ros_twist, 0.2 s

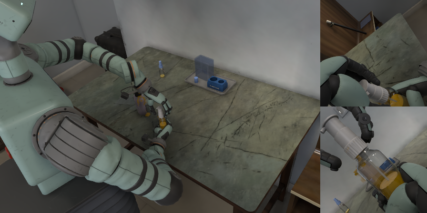R 426 79 89, 27 96 7, 96 -27 3, 0, tips -17 19 87, 17 29 65, 5 24 60. L 408 32 159, -1 1 -100, -55 83 1, 32, tips 13 -17 105, 18 -61 106, 3 -62 106. Base. Camera -11 -693 887, 39 66 -64, 79 -60 -14

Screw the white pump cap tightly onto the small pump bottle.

right_twist: {linear: {x: 0.000, y: 0.000, z: 0.000}, angular: {x: 0.00, y: 0.00, z: 0.00}}
right_gripper: {position: 0.000}
right_thumb: {thumb_x: 0.000, thumb_y: 0.000, thumb_z: 0.000}
right_index: {index_x: 0.000, index_y: 0.000, index_z: 0.000}
right_middle: {middle_x: 0.000, middle_y: 0.000, middle_z: 0.000}
left_twist: {linear: {x: 0.007, y: -0.003, z: 0.001}, angular: {x: 0.00, y: -0.01, z: 1.97}}
left_gripper: {position: 0.032}
left_thumb: {thumb_x: 0.000, thumb_y: 0.000, thumb_z: 0.000}
left_index: {index_x: 0.000, index_y: 0.000, index_z: 0.000}
left_middle: {middle_x: 0.000, middle_y: 0.000, middle_z: 0.000}
cmd_vel: {linear: {x: 0.000, y: 0.000}, angular: {z: 0.00}}
